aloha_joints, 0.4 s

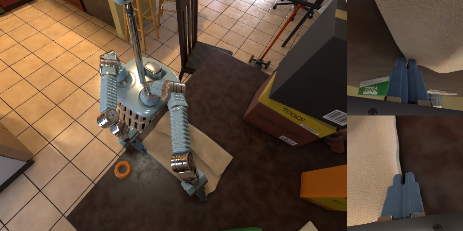R joints -66 67 -31 44 58 56 125, 417 446 21, -3 78 -63, 100 -2 -7, 4. L joints 56 19 17 65 -52 52 46, 411 785 21, 14 66 -74, -97 25 4, 4. Torso joints 255. Camera 514 657 795, -39 -24 -89, -60 80 5
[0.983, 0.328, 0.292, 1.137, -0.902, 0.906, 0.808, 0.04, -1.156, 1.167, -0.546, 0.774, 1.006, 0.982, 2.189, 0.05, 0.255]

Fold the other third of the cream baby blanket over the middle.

[0.979, 0.327, 0.296, 1.108, -0.885, 0.933, 0.782, 0.24, -1.158, 1.172, -0.551, 0.771, 0.999, 0.985, 2.196, 0.00, 0.254]
